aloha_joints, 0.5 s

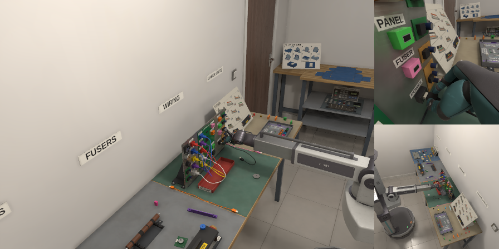R joints 16 88 194 -43 -51 115, 826 -317 946, 68 -10 -73, -15 -99 -1, 0, tips 17 35 123, 16 61 122, 7 33 70, -8 29 64, -17 31 56. Torso joints 601. Base. Camera 428 1257 1964, 34 -81 -47, -93 -35 -6
[0.279, 1.543, 0.194, -0.747, -0.887, 2.000, 0.00, 0.017, 0.035, 0.123, 0.016, 0.061, 0.122, 0.007, 0.033, 0.070, -0.008, 0.029, 0.064, -0.017, 0.031, 0.056, 0.601, 0.000, 0.000, 0.000]

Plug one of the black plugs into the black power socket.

[0.268, 1.547, 0.200, -0.777, -0.924, 1.976, 0.00, 0.020, 0.055, 0.114, 0.020, 0.040, 0.115, 0.007, 0.033, 0.070, -0.008, 0.029, 0.063, -0.016, 0.031, 0.058, 0.601, 0.000, 0.000, 0.000]
